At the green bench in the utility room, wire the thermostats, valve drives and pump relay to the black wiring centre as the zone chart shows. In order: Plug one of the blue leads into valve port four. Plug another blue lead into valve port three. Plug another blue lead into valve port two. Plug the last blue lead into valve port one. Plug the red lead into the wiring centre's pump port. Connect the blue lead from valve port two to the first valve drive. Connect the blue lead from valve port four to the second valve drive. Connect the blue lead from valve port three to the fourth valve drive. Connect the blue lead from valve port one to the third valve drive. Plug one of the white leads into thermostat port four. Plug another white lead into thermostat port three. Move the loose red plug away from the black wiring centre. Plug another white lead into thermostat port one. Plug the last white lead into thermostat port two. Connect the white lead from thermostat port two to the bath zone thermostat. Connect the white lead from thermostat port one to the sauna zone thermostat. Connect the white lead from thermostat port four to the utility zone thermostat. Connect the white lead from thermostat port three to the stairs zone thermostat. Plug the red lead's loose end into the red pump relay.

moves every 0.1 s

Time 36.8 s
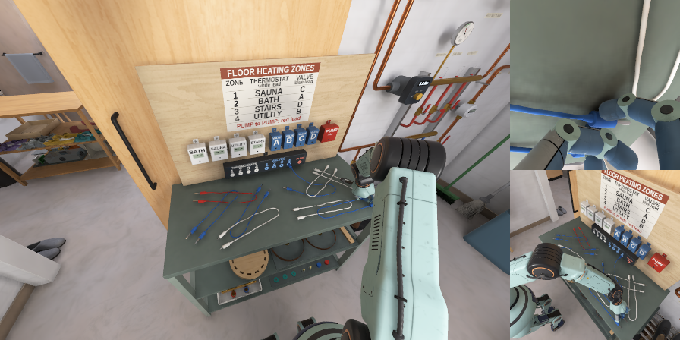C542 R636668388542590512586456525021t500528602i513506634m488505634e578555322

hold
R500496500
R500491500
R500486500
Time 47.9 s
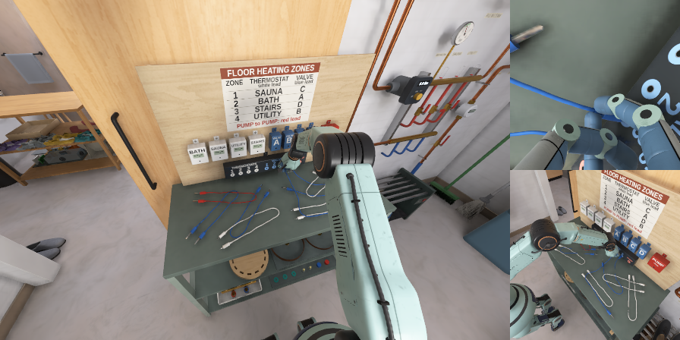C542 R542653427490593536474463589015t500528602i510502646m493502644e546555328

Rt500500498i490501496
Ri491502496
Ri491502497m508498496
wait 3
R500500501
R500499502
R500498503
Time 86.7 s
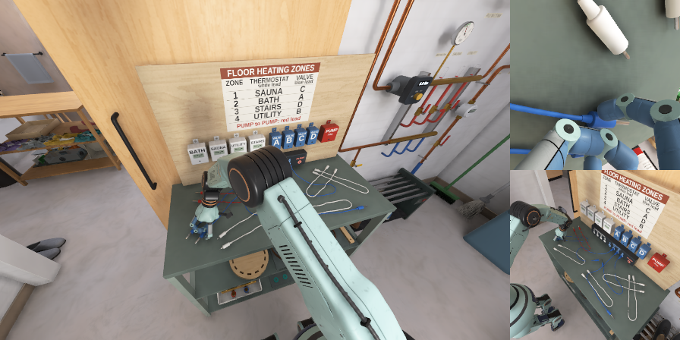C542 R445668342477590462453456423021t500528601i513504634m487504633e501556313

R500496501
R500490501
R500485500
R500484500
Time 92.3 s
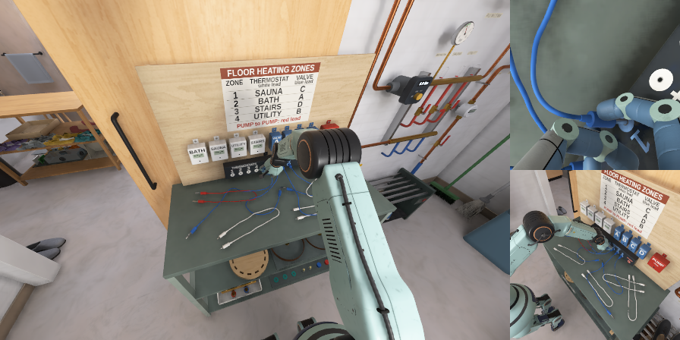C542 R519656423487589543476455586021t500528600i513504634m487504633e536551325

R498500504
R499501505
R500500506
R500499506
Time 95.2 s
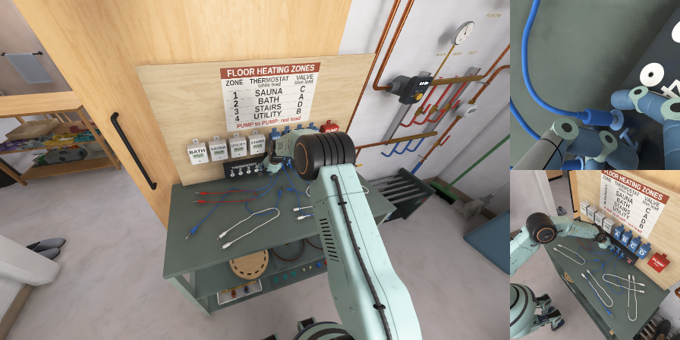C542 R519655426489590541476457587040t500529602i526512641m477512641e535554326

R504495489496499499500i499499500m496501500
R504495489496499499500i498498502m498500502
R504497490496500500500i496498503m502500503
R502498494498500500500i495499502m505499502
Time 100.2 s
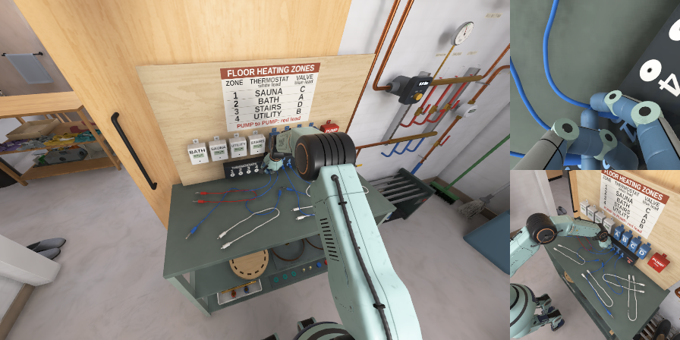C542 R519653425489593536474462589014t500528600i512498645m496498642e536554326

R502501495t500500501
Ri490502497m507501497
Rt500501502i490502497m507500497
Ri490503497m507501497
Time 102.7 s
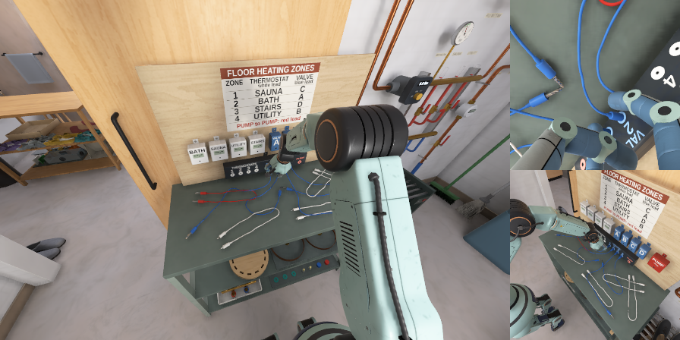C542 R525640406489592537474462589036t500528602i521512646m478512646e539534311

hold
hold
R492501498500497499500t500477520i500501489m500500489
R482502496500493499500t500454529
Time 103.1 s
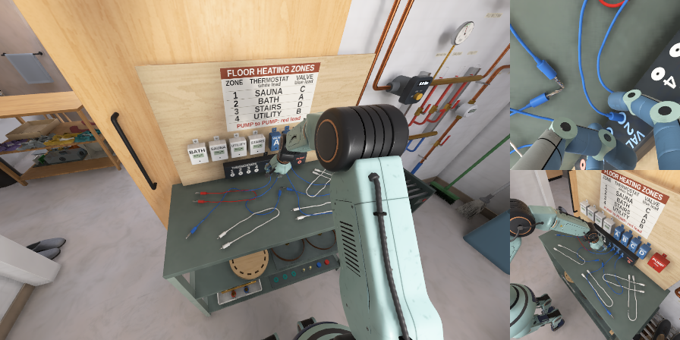C542 R524641405489593536473462588032t500524607i521512644m479512645e538534311

R470502493500488500500i499500489m501499489
R462503491500485501500t500471511i499499494m501499494
R456504489501482501500t500487504i499499497
R452504488501481501500
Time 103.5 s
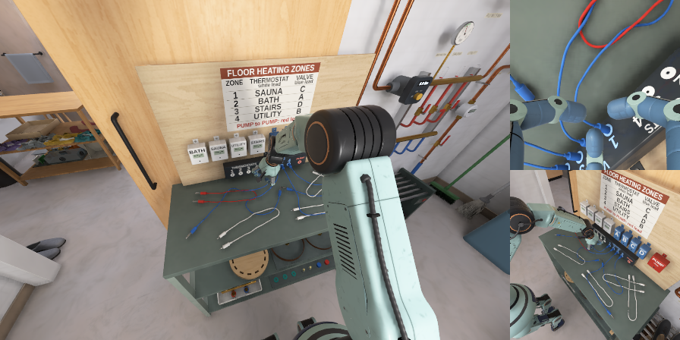C542 R511642402483592534458462582026t500482631i519511633m481511633e534534311

R450504488501480501500
R451504489501480501500
R451504489500480502500
R451504488500480502500
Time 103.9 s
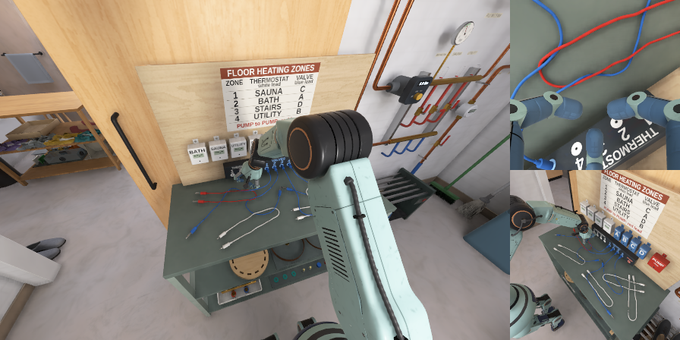C542 R486644396471592528433460563028t500478633i519511633m481511633e527537311

R450504488500480501500
R450504488501480501500
R451505489500480502500
R451506489500481502500
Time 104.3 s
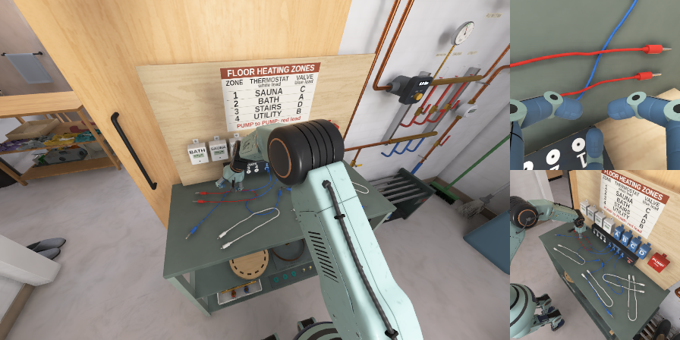C542 R464646391463591518418459540028t500478633i519511633m481511633e519543313

R451511489500481502500
R452516489500481502500
R459522491500483502500
R466526492500487502500
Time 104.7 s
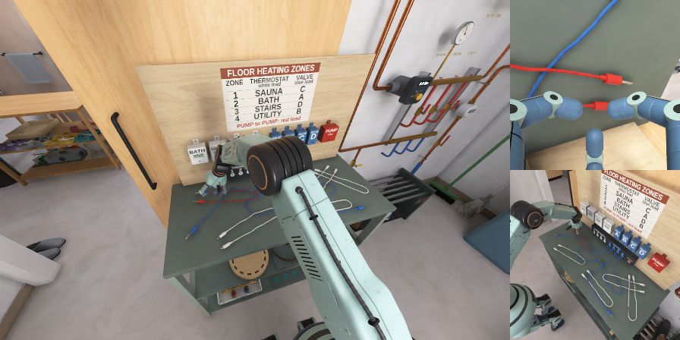C542 R446651387459591508411458519028t500478633i519511633m481511633e509554317

R475523494500490501500
R483516496501493501500
R492508498
hold
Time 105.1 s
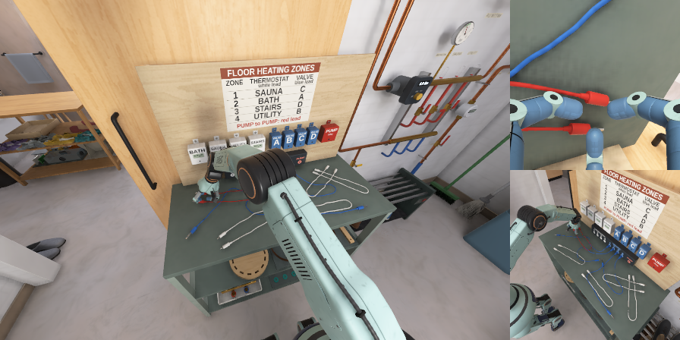C542 R436660384457590503410457507028t500478633i519511633m481511633e504562319

hold
hold
Rt500509505
Rt500510504
Rt500517495
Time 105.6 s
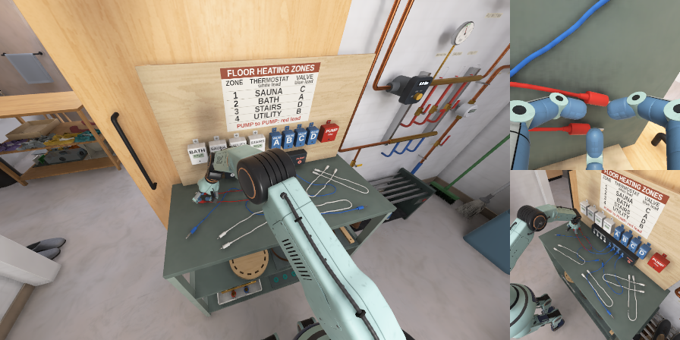C542 R436660384457590503410457507024t500484637i519511633m481511633e504561319

Rt500520489
Rt500519488
Rt500518487
Rt500516485
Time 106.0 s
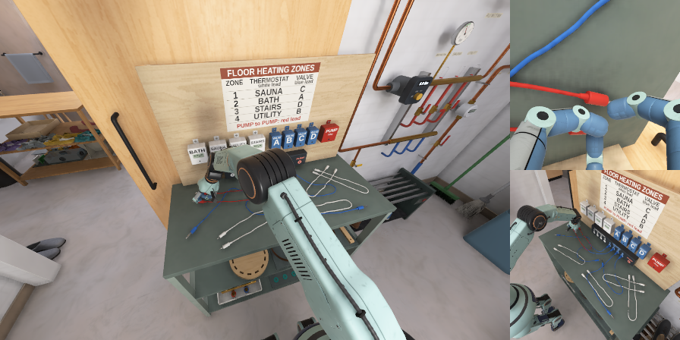C542 R436660384457590503410457507018t500507624i519511633m481511633e504561319

Rt500515484
Rt500513484
Rt500511487
hold
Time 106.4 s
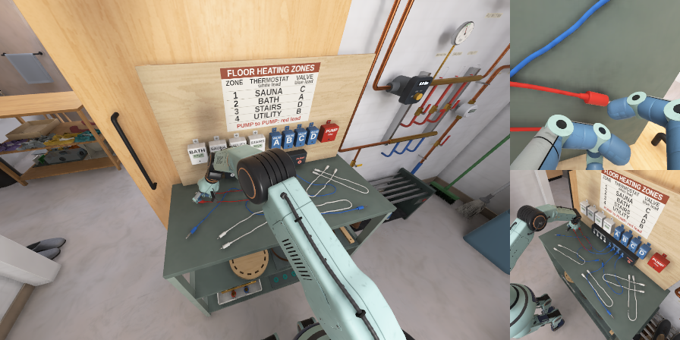C542 R436660384457590503410457507029t500524604i519511633m481511633e504561319

hold
R499507500500499500500
R498513499
R498515499t500500501
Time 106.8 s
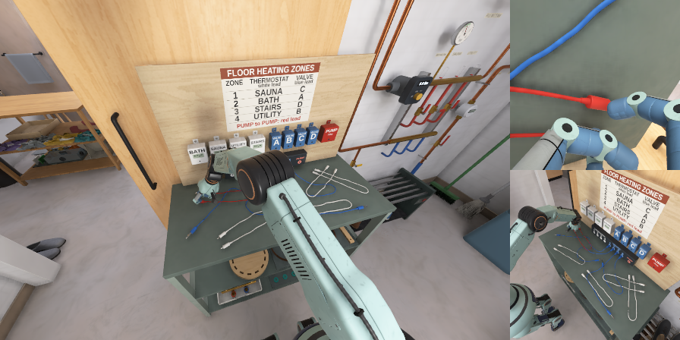C542 R436662384457590503410457506032t500528601i519511633m481511633e504563319

R499514499t500500502
R500512499
R500510500
R500506500
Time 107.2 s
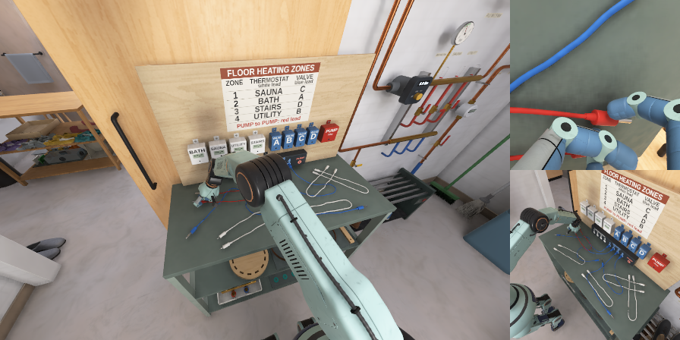C542 R435668384457590503410457506032t500528602i519511633m481511633e503566320

hold
hold
hold
Ri493496502m507496502
hold
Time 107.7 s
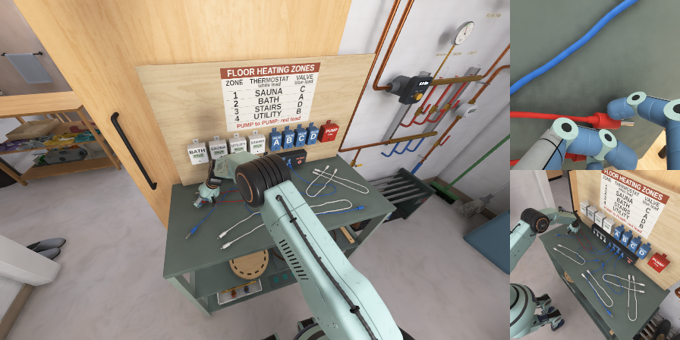C542 R435668384457590503410457506031t500528602i518510633m482510633e503566320

Ri492495499m509495499
Ri490494496m510494496
Ri489494493m511494494
Ri489496494m510496495
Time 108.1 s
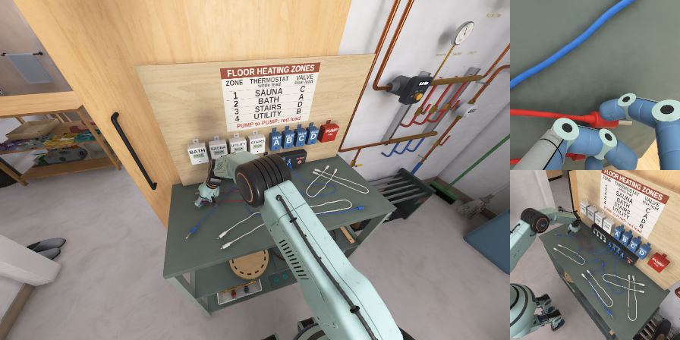C542 R435668384457590503410456506022t500528603i513506634m487506634e503566320

Rt500500498
Rt500500497
hold
Ri490499495m509498495
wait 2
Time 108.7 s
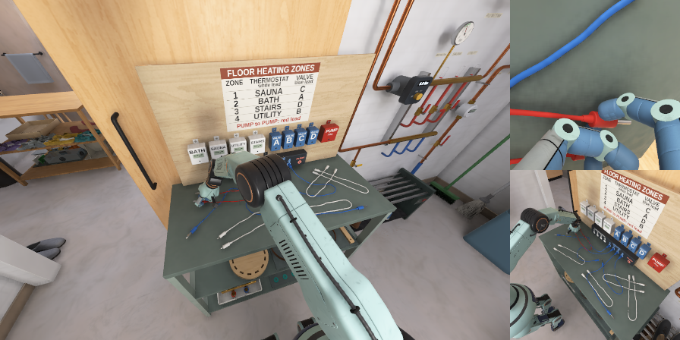C542 R435668384457590503410456506021t500528599i513505634m487505634e503566320

R500496500
R500491500
R500486500
R500485500
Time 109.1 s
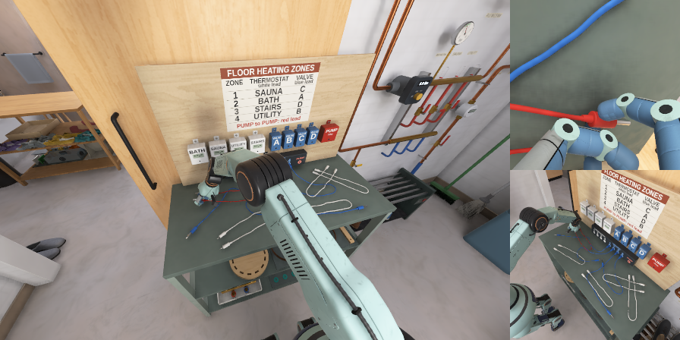C542 R435664384457590503410457506021t500528600i513504634m487504634e503564320

R500485500
R500487500
R500492500
hold
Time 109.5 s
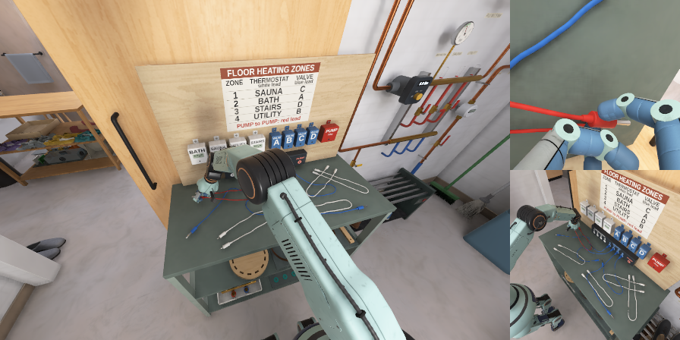C542 R435659384457590503410456506021t500528599i513504634m487504634e504561319

hold
hold
R508496500500502500500
R518492500500504500500
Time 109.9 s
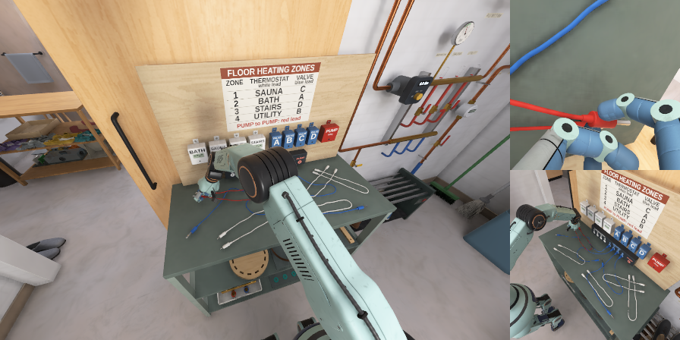C542 R437659384457590503410457507021t500528599i513504634m487504634e505560318

R528487500500507500500
R535483500500509499500
R539481500500510499500
R540481500499510499500
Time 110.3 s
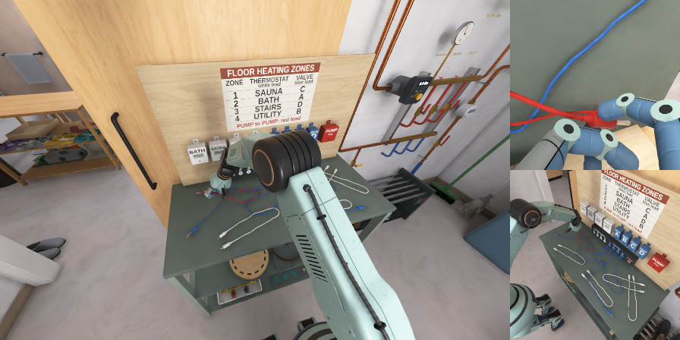C542 R453651384458590510412457520021t500528600i513504634m487504634e513548315

R539481500499510499500
R540481500499511499500
R539481500500510499500
R540482500500510498500
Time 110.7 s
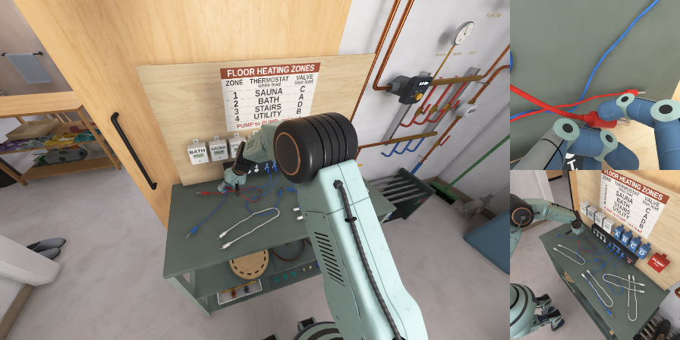C542 R470642384460590516416457533021t500528599i513504634m487504634e522537310

R541483502499511498500
R540485505499511499500
R540489509499511499500
R540493512499511499500
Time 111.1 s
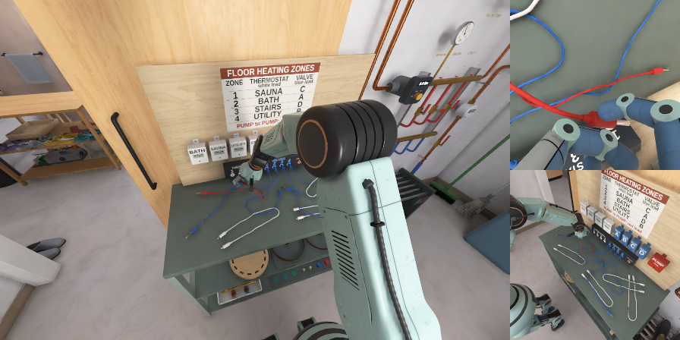C542 R488637387464591521422459547021t500528600i513504634m487504634e530531306

R540496517500511499500
R539499520500510499500
R538502521499510499500
R538503522500510499500
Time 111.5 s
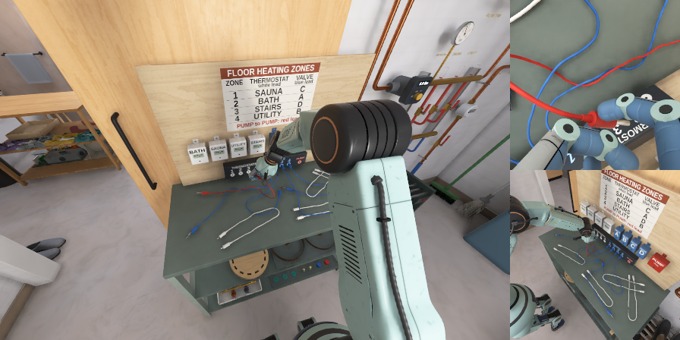C542 R503636394468591525429460558021t500528599i513505634m487504634e536531307

R537502522500511499500
R537502521500511499500
R537503521500510499500
R537503521500510499500
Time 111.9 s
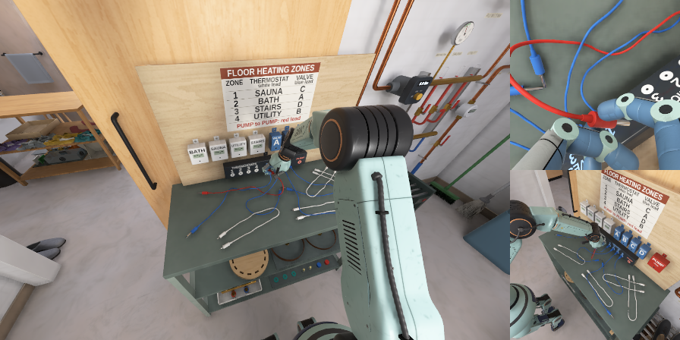C542 R520637404473592529439460568021t500528599i513505634m487504634e541534312

R538504521500511499500
R538504520500511499500
R539505519500510499500
R539505519500510499500
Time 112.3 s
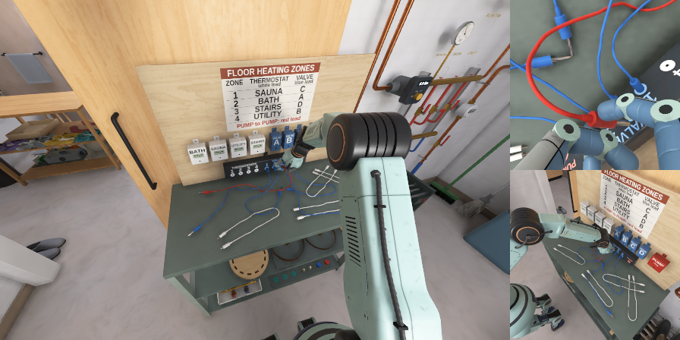C542 R539639413480592532451462578021t500528600i513505634m487504634e547539316

R538506519500511499500
R538506520500511500500
R537506521500511500500
R536507522500510499500
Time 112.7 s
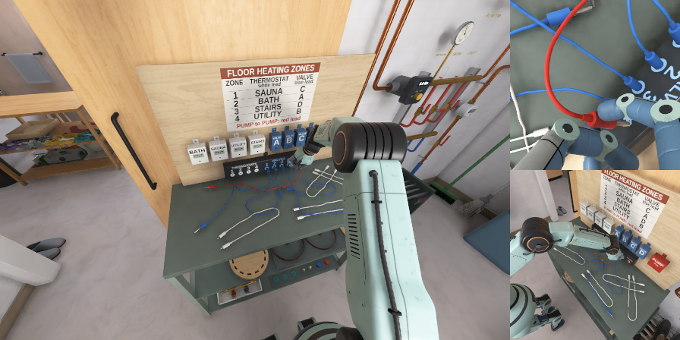C542 R556642422485593535465462586021t500528599i513505634m487504634e553546322

R533510522500510499500
R529515521500509499500
R518521515500505500500
R509526509500503500500
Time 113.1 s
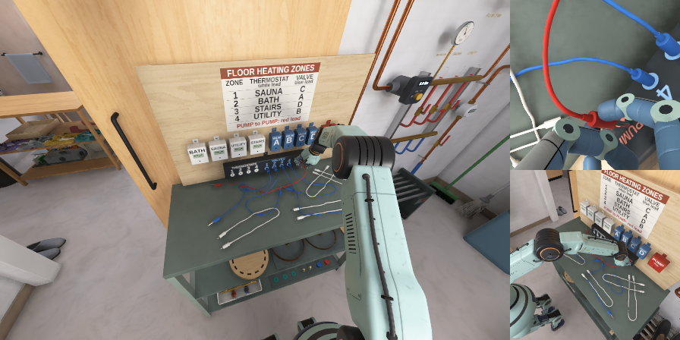C542 R566650430489593535474463589021t500528600i513505634m487504634e558557328

R503525505
R500521502
R499512501
hold
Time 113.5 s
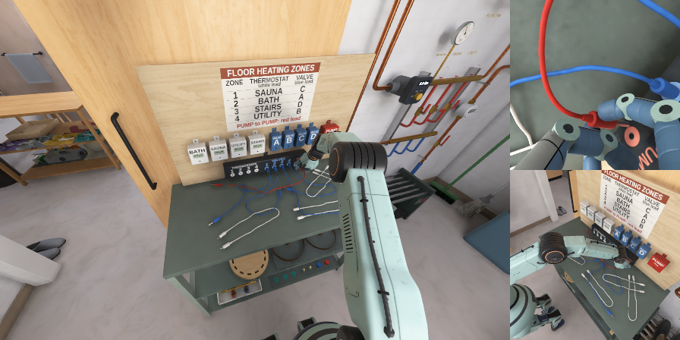C542 R567657431490593535474463589021t500528599i513505634m487504634e559563331

hold
hold
R503499502502500500500
R506498505504499501500
R508498506505499501500
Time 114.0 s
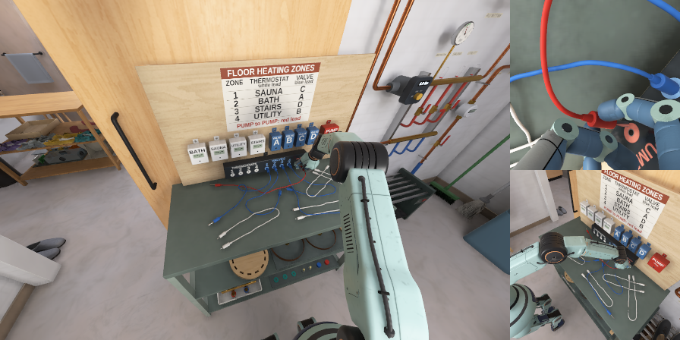C542 R568656432489592538474460588021t500528600i513505634m487504634e560562331

R507498506505499501500
R504498504
hold
hold
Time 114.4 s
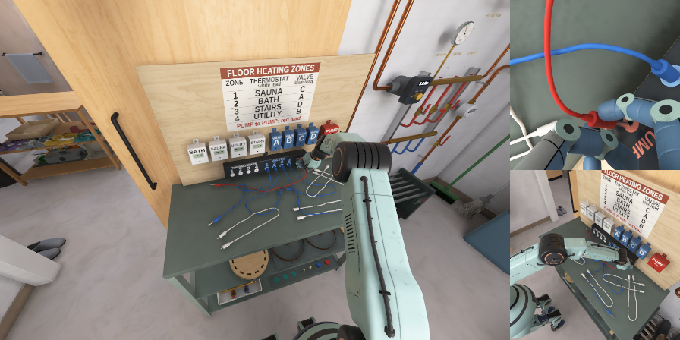C542 R570656434488590542474456586021t500528600i513505634m487504634e561562331

R500501501499497500500
R500500502498495500500
R499500504499496500500
R498500506
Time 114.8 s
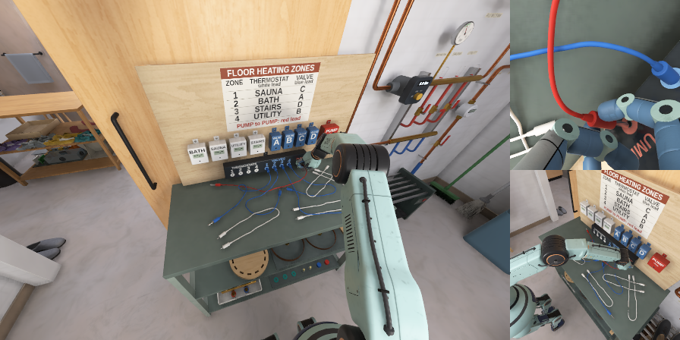C542 R570656434486591540470458585021t500528599i513505634m487504634e562565331

hold
hold
hold
hold
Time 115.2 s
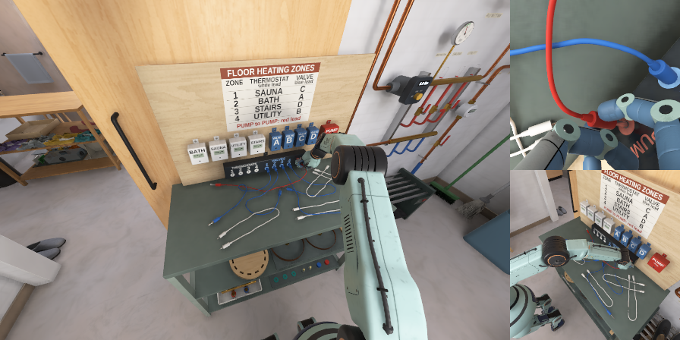C542 R569656436486591540469458585021t500528600i513505634m487504634e562566332

hold
hold
hold
R499500502
R498500504
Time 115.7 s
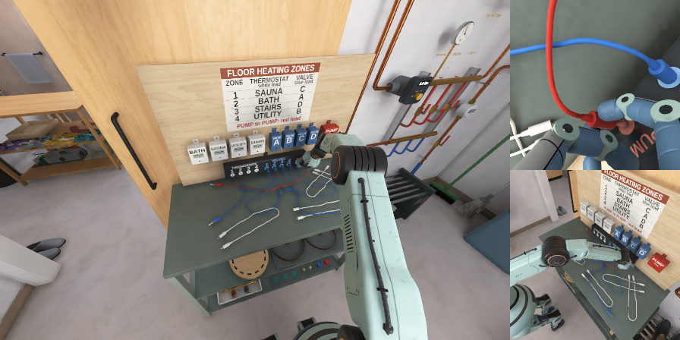C542 R569656436486591540469458585021t500528599i513505634m487504634e562566332

R498501504
R499501505
R500500505
R500499505
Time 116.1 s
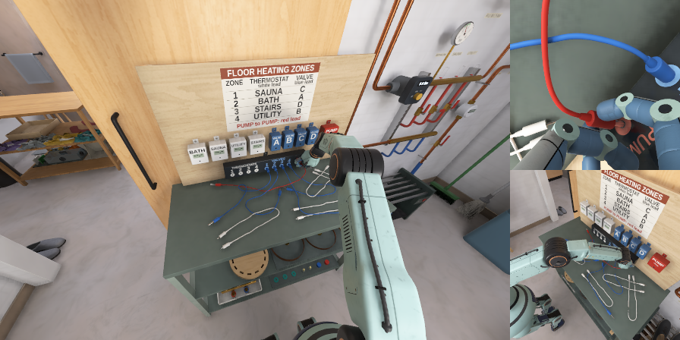C542 R568656438486591540469458585020t500528600i513503633m487502633e562569333

R499499506
R498499506
R497499507
R497501506
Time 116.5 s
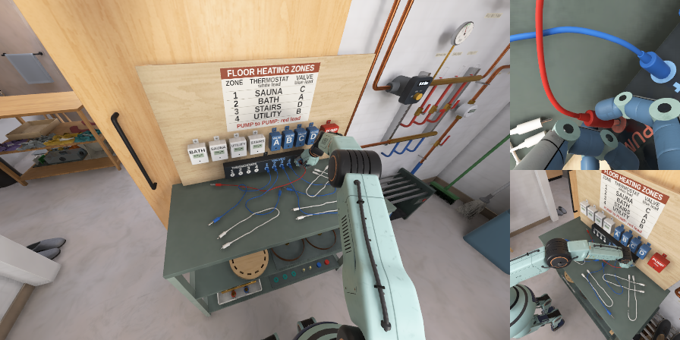C542 R568655439486591540469458585020t500528599i513502633m487501633e561571334

R498501506
R499501506
hold
R499500504
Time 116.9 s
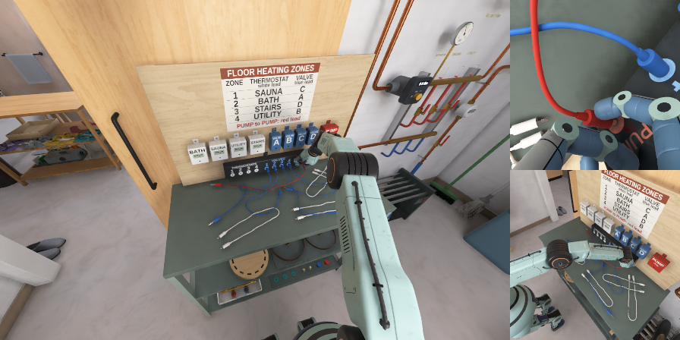C542 R568656441486591540469458585020t500528599i513500632m488499632e561573335

R499500504
hold
Ri506504502m492504503
Ri508508503m490508505
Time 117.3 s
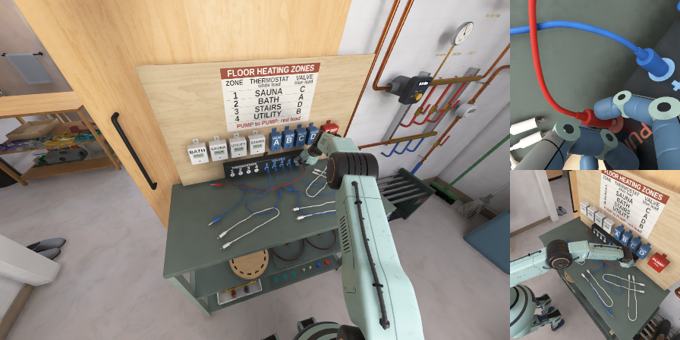C542 R568656441486591540469458585020t500528600i514500632m487500632e561573335

Ri510514508m490514508
Ri510512506m490512506
Ri500504504m499505504
Rt500500501i499499503m503504503
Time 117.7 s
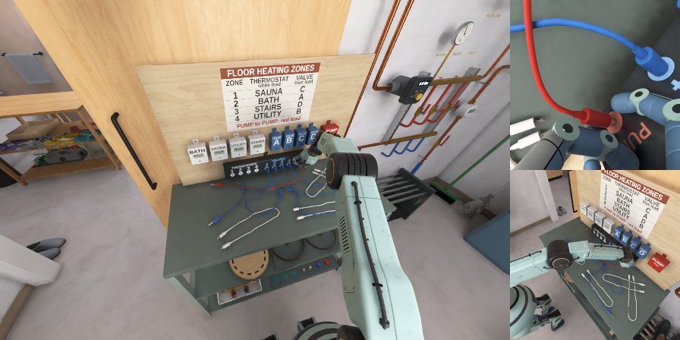C542 R568656441486591540469458585037t500528599i524514639m478508638e561573335

Rt500500502i498497503m508503503
Ri500499503m510504502
Rt500500502i501500502m508506502
Rm501508503
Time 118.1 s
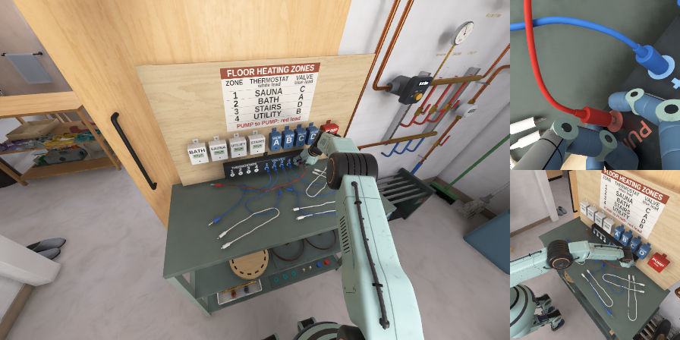C542 R568656441486590540469457585031t500528602i523511643m486509641e561573335

Rm491510505
Rm485509505
Rm484506504
R500500501m484504503
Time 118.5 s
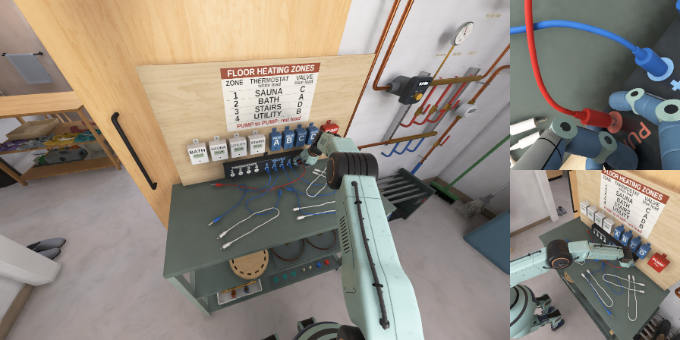C542 R568656441486590540469457585034t500528602i523512643m481510644e561573335

R501499498499501499500m486505502
R502497494498502499500m490506500
R502496490497502499500i500500501m499503499
R502496489497503499500i499500502m508499499
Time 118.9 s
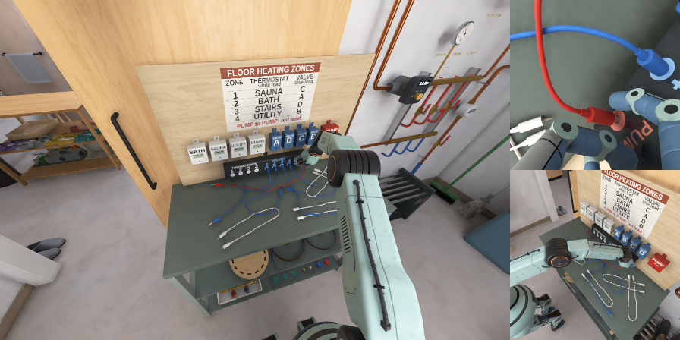C542 R568655438488592538471460587044t500528602i523512643m467515646e561570333

R502497489498503499500i499500502m510498500
R502497491498503500500i498500502m509498501
R501498494498502500500
Rm503499501
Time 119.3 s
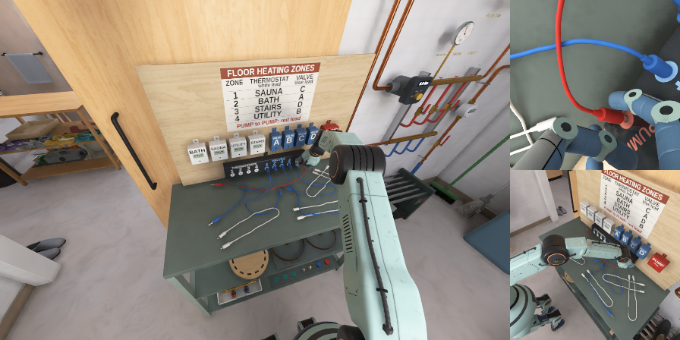C542 R569654435490593536475462589037t500528602i522512646m477513646e560565332

R500500500
hold
Ri493496501m508495500
Ri491495500m509495499
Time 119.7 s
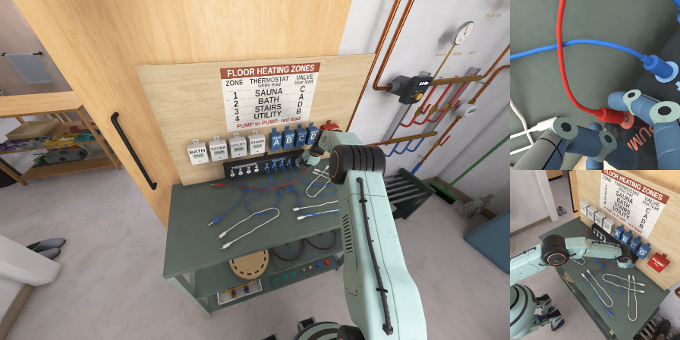C542 R569654435490593536474463589034t500528602i521511646m479512647e560566332

Ri490495499m510495498
Ri489494497m511494497
Ri488494495m511494496
Ri488494495m511494496
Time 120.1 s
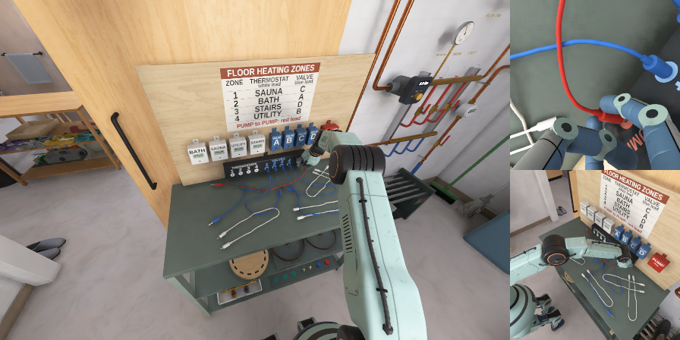C542 R569654435490593536474463589023t500528602i514507647m487507646e560566332

Rm512495495
hold
hold
hold
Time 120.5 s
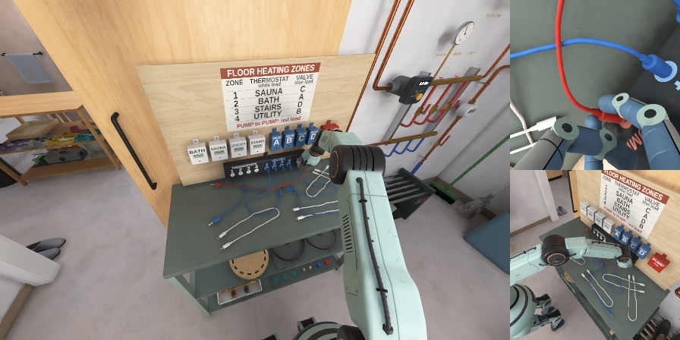C542 R569653435490593536474462589021t500528602i513505647m488505647e560566332

Rt500500499i485495493m515495493
Rt500500498
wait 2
Rt500500501
hold
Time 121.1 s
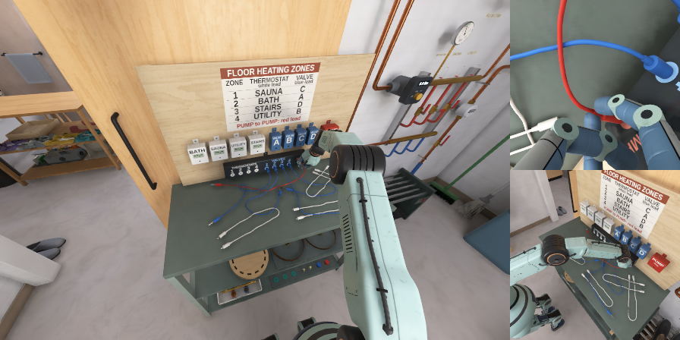C542 R569654435490593536474463589015t500528601i510502645m492502645e560566332

hold
hold
hold
R501499501
